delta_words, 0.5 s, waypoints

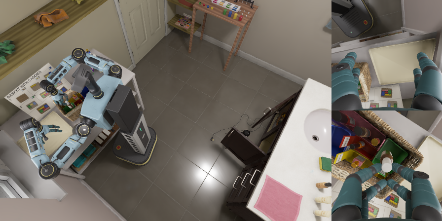R -850 1236 707, -1 100 0, -17 0 -98, 14, tips 19 -15 131, 19 15 131, -19 8 129, -19 -7 128. L -845 1188 411, -3 100 4, -76 0 -66, 112, tips 19 66 131, 19 -66 131, -19 -66 131, -19 66 131. Base. Camera 2210, -3 90 44, 100 3 0

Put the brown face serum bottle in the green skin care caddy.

R right 1 down 25 away 1 tipright 1 close 14t500505499i500492497r500500500 L right 0 tipaway 0i500500500m500500500r500500500 B500500500
